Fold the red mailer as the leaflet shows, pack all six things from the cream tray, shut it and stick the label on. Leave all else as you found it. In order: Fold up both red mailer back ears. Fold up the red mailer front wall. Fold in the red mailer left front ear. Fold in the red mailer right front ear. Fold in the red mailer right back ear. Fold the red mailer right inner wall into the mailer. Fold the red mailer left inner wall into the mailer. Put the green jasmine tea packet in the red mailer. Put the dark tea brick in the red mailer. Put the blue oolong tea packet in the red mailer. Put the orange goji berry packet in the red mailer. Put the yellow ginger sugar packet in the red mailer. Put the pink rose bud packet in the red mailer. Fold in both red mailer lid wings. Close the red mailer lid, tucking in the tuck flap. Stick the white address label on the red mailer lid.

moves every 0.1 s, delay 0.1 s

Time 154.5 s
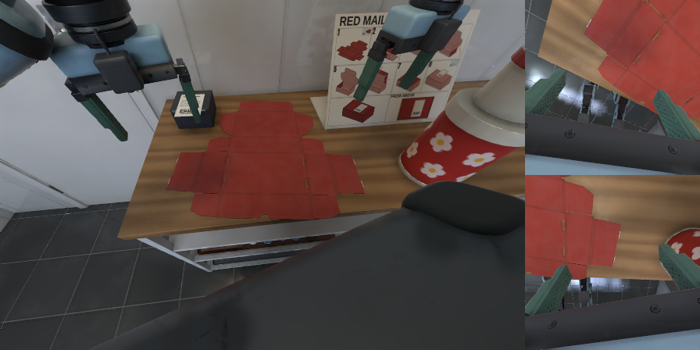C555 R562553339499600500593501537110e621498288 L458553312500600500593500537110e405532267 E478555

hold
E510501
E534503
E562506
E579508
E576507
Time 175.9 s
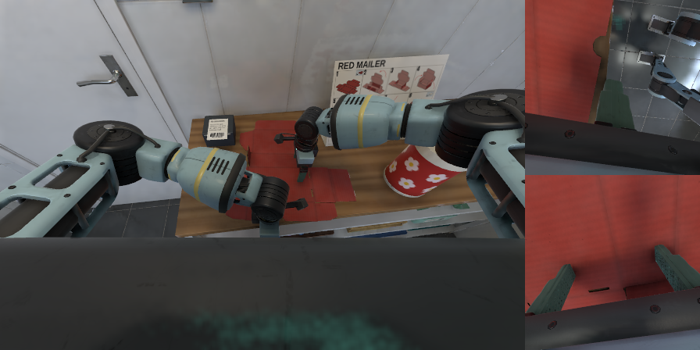C557 R535640348500600500501500600101e589552305 L505641292500600501499501400000e432567307 E500557

L497500509
L498500512
L499500513
L500500511
L500500509
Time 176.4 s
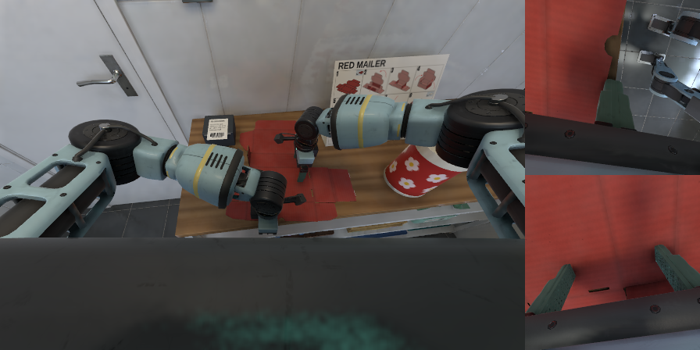C557 R535640348500600500501500600101e589552305 L505641295500600499499499400000e431567307 E500557

hold
R500515499
hold
hold
L501495507
L501490508
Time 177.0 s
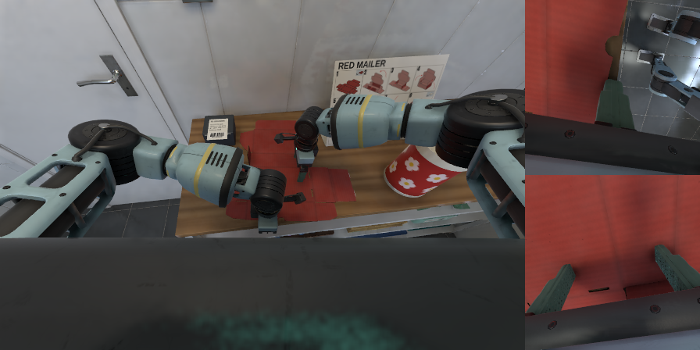C557 R535640349500600500501500600101e589552305 L505641295500600499499499400000e431566307 E500557

L501488509
L501487511
L502482515502500499500
L502476521504500499500
L503476529509500499500e499478504
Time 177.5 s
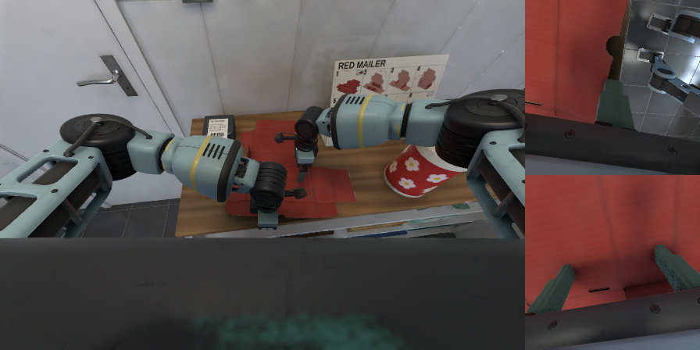C557 R535640349500600500502500600101e589552305 L504635296499600499499498400000e430563307 E500557

L503481536513500499500
L502490542516500499500
L502501543515500499500
L501512539510500500500
L500516533
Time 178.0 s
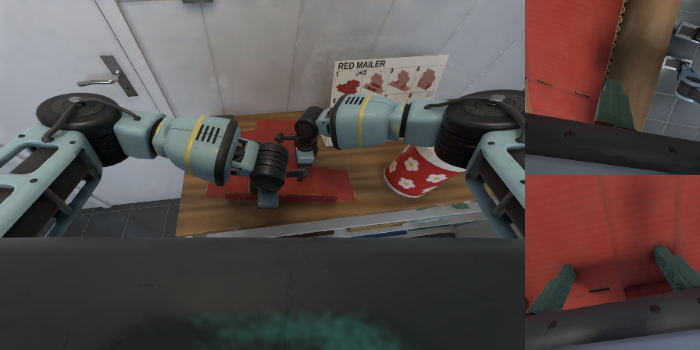C557 R535641349500600500502500600100e588552305 L505627312500598518498518402000e430555309 E500557

L500523526497500500500
L499526520492499500500
L499519511493499500500
hold
hold
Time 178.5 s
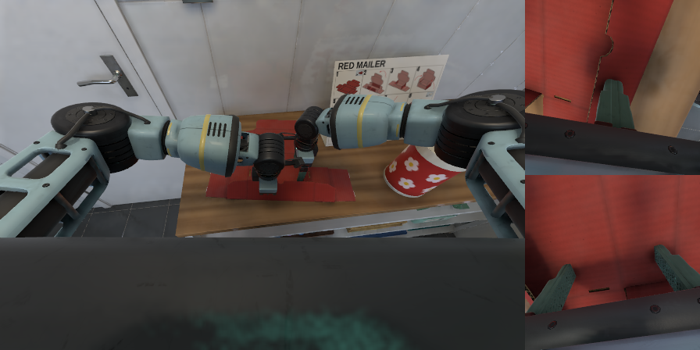C557 R535641349500600500502500600100e588552306 L506633324501599515499515401000e431559309 E500557

L499511504499500500500
hold
L499510503
hold
hold
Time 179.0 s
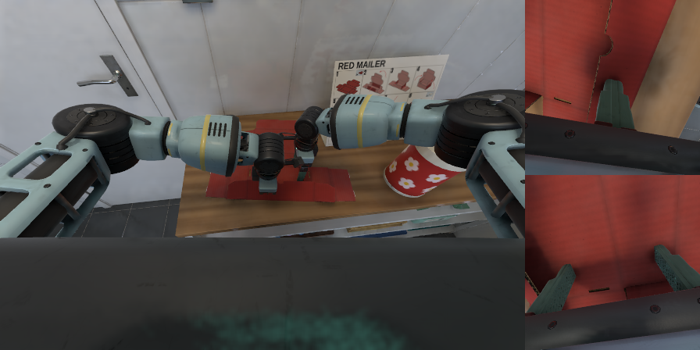C557 R535641349500600500502500600100e589552306 L506634324501599514498514401000e431560308 E500557

hold
hold
hold
hold
hold
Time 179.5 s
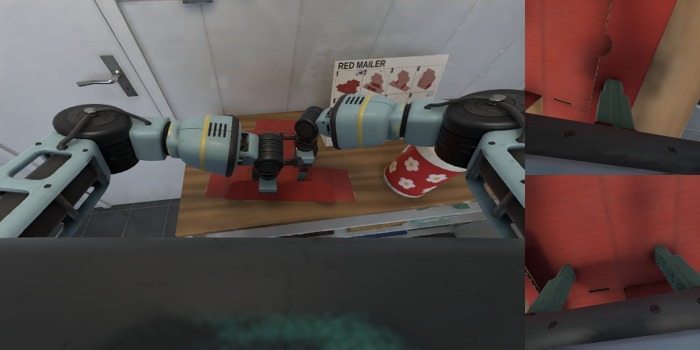C557 R535640349500600500502500600100e588552305 L505634324501599515498515401000e431560308 E500557

hold
hold
hold
hold
hold
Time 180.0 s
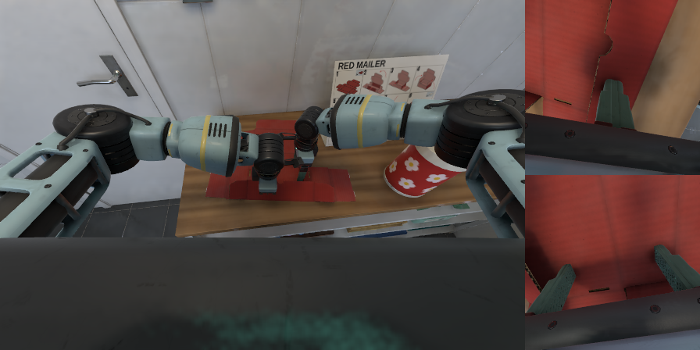C557 R535640349500600500502500600100e589552305 L505634324501599515498515401000e431560308 E500557

hold
hold
hold
hold
hold
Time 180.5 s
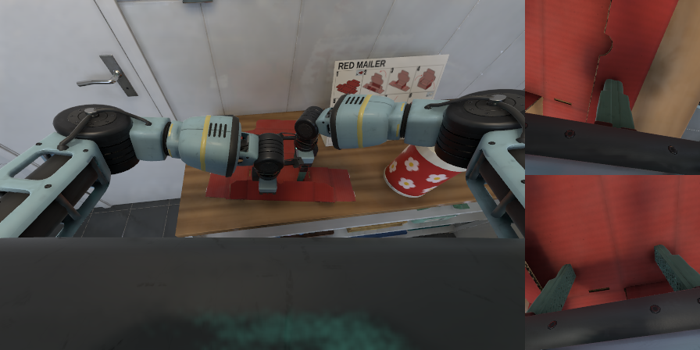C557 R535640349500600500502500600100e588552305 L505634324501599515498515401000e431560308 E500557

hold
hold
hold
hold
hold
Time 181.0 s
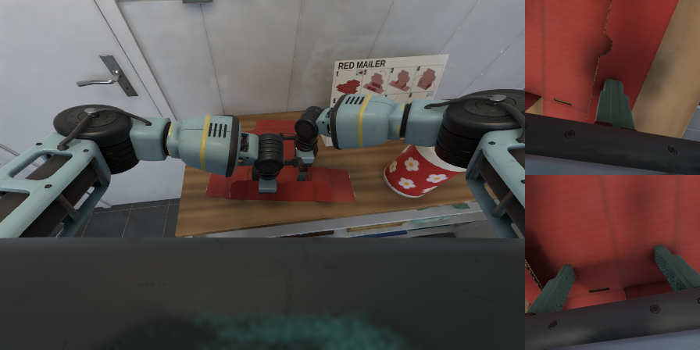C557 R535640349500600500502500600100e588552305 L505635324501599515498515401000e431560308 E500557

hold
L498492490504500501500e497490502
L497479478508501501500e495482503
L495479466501501500500e492486501
L492487459492500500514
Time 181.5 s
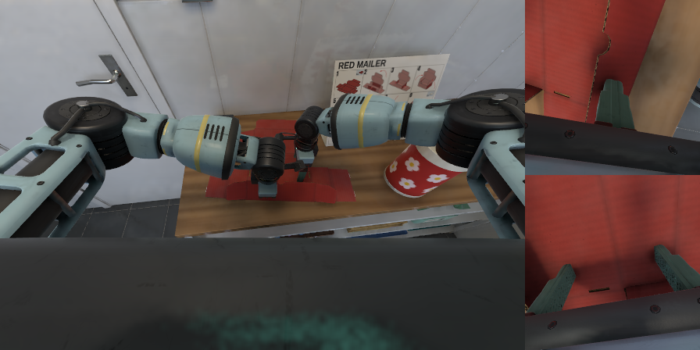C557 R535640348500600500502500600100e589552305 L505630319500598521498521402000e430556308 E500557

L480497459488500500507
L467505464488500501516
L455508478492500500500
L449509491497500500521
L453508505e455495485
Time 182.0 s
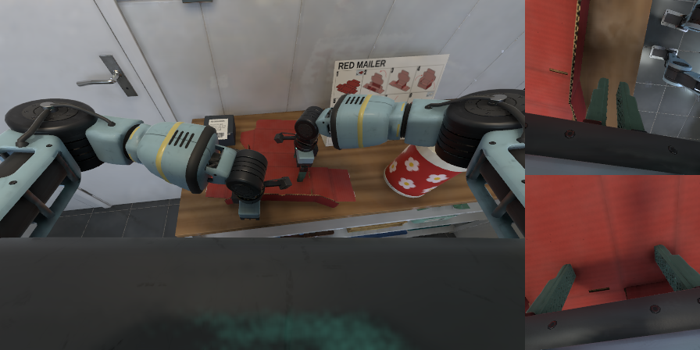C557 R535640349500600500502500600100e588552305 L491628301500600506497506400019e416556306 E500557

L462505516
L478502528
L493501535499500500514
L510501534
L523501528500500501511
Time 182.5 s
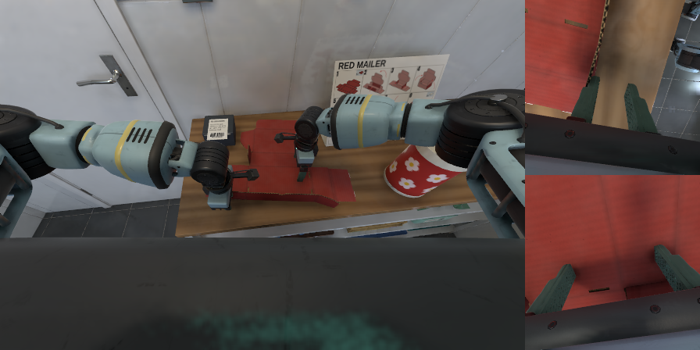C557 R535640349500600500502500600100e589552305 L475630310501600505497505400039e401554300 E500557

L533501519
L537500511500500500460e535501512
L536501499e533501510
L532501489
L519502490
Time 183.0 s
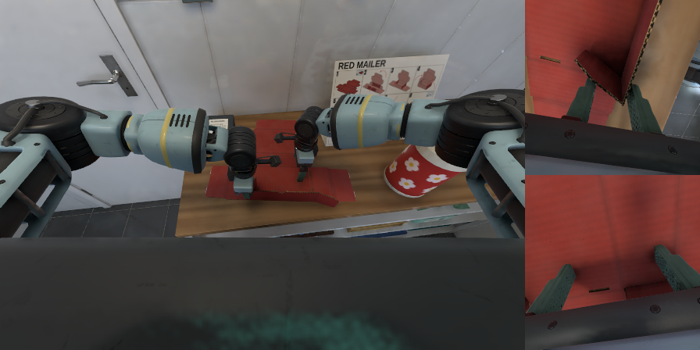C557 R535640349500600500502500600100e589552305 L491630318500600505497505400032e417555306 E500557

L508500497
L501500501500500500497
L499500502500500500532
L491494509
R501512497 L483487514500500500533
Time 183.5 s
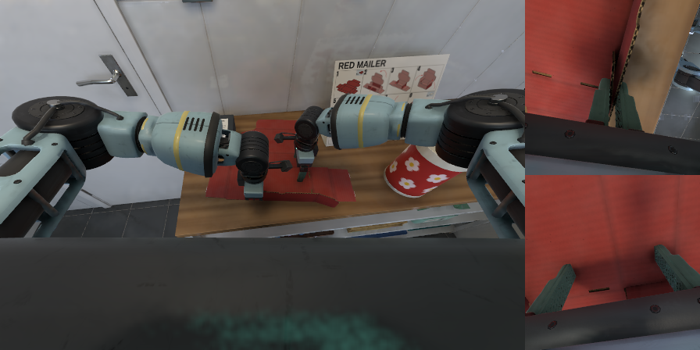C557 R535640349500600500502500600100e589552305 L496630315500600505497505400022e420555307 E500557

R503494491 L483478512
R505472485e517476496 L489473506500498499500
R507452485e521465493 L500479504500487498500
R507449482500500500484e521467491 L507492505500476498495
R509462473500500500500e524474488 L512499507501472498500
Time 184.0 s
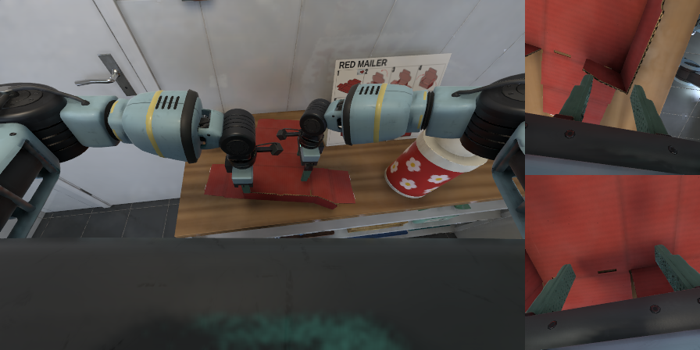C557 R537629343500600500501500600101e595543303 L490619319501600506505506400048e415549306 E500557

R513478462501500500460e530482484 L512500507501471497500
R517489450501501500500e532487481 L513498507501470497500
R519497442501501500464e535492478 L512499507501470497497
R520501439502501500500e533496477 L512500507502471497500
R520503442502501500480e530500477 L511501506501471497500
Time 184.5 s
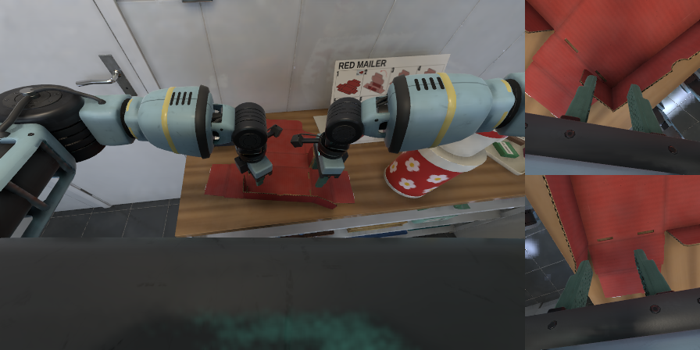C557 R544617321500600503502497600046e611534294 L497618323502600508557506418040e420551307 E500557

R517510453e523506482 L510503507501471497500
R514519465e516512488 L509508507501471497500
R510529478e508517495 L507514508501471497500
R507532488500500500500e503518499 L505517508502471497500
R504522495 L504520507502471497500
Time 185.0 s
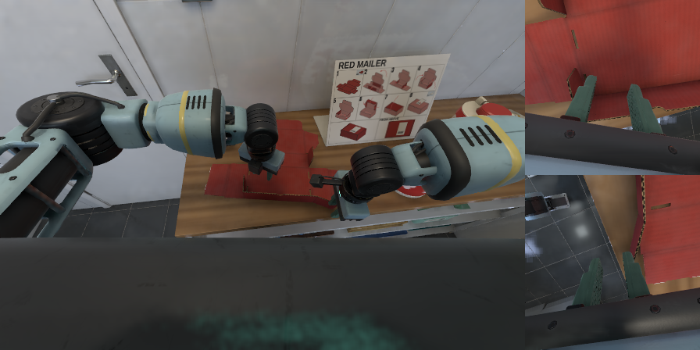C557 R552625299500600505503495600026e621538285 L502621327502599512591503459040e426555308 E500557

R502508498 L503522506501472498500
L503525505501482498500e508514498
L502528503501493499500e506513498
L501525502500498500500
L500519501
